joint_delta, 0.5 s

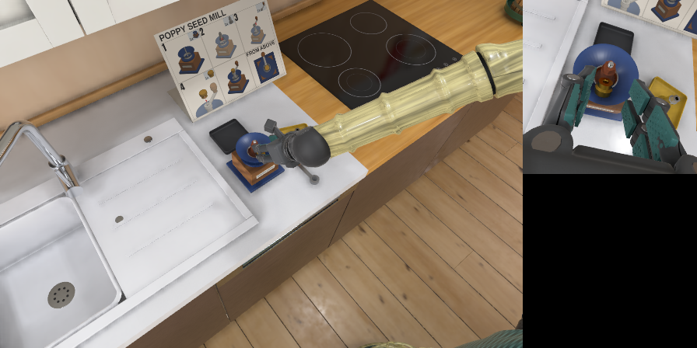R joints 151 22 26 113 86 43 95, 809 -194 161, 65 -18 -74, -27 -96 0, 46. Torso joints 530. Camera 469 263 908, 34 -43 -84, -78 -62 0

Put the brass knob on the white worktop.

R498489497502459497542500
